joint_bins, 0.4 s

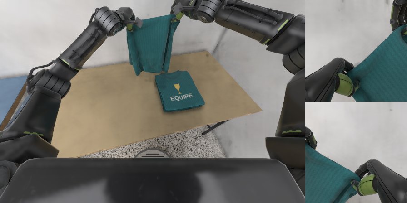R joints 104 35 -96 81 49 -33 60, 708 -102 420, 54 25 -80, 78 21 59, 1, tips 21 46 121, 19 64 126, 4 60 125, -13 55 122, -27 57 109. L joints 74 27 -56 86 25 -57 48, 706 103 382, 58 -13 -81, -80 10 -59, 6, tips 15 -42 121, 21 -63 125, 4 -63 125, -13 -60 122, -27 -60 109. Torso joints 473. Base. Head 0 57. Camera 94 0 627, 54 0 -84, 0 -100 0

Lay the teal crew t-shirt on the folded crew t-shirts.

128 128 128 128 128 128 128 0 128 128 128 128 128 128 128 128 128 128 128 128 128 128 128 128 128 128 129 128 128 128 0 128 128 128 128 128 128 128 128 128 128 128 128 128 128 128 128 136 40 143 128 128
